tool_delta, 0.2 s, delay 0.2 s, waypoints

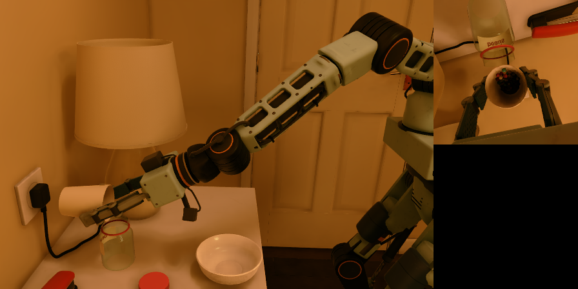R -227 369 621, -89 45 5, -5 0 -100, 66. Camera 1296, 0 35 93, 100 -1 0

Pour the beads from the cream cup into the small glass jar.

R501500498500492500491
